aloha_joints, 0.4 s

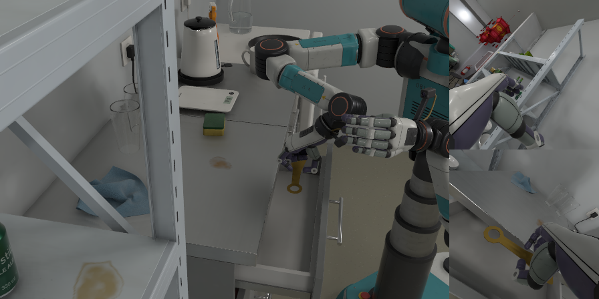R joints 90 33 -94 126 57 -114 133, 442 -102 907, -1 0 -100, 71 -70 -1, 8, tips 18 27 104, 18 67 106, 7 33 73, -8 29 66, -17 31 59. L joints 28 12 -4 138 10 -54 84, 538 131 1193, 69 -72 4, -66 -65 -37, 93, tips 15 10 122, 21 -103 119, 4 -105 123, -13 -106 119, -28 -101 98. Torso joints 353. Camera 1182 701 1635, -46 -72 -52, -85 53 1
[0.489, 0.217, -0.073, 2.410, 0.175, -0.944, 1.461, 1.00, 0.015, 0.010, 0.122, 0.021, -0.103, 0.119, 0.004, -0.105, 0.123, -0.013, -0.106, 0.119, -0.028, -0.101, 0.098, 1.568, 0.571, -1.639, 2.204, 0.999, -1.994, 2.323, 0.08, 0.018, 0.027, 0.104, 0.018, 0.067, 0.106, 0.007, 0.033, 0.073, -0.008, 0.029, 0.066, -0.017, 0.031, 0.059, 0.353]

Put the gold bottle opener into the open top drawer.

[0.489, 0.219, -0.071, 2.409, 0.178, -0.943, 1.461, 1.00, 0.015, 0.010, 0.122, 0.021, -0.103, 0.119, 0.004, -0.105, 0.123, -0.013, -0.106, 0.119, -0.028, -0.101, 0.098, 1.610, 0.465, -1.899, 2.109, 0.959, -1.805, 2.480, 0.00, 0.018, 0.031, 0.102, 0.019, 0.061, 0.103, 0.007, 0.033, 0.073, -0.008, 0.030, 0.065, -0.016, 0.031, 0.060, 0.353]
